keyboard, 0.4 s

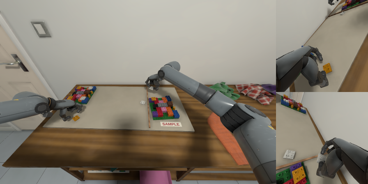R 104 415 587, -4 100 3, -64 -5 77, 14, tips 17 25 108, 26 66 110, 6 44 65, -13 41 58. L -385 464 376, 0 100 0, -44 0 -90, 21, tips 17 -20 107, 26 -73 109, 6 -44 75, -13 -40 67. Base. Head 3 38. Camera 506, 0 61 79, 100 0 0

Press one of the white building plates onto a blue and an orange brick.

R> d36 s20 q16 x14
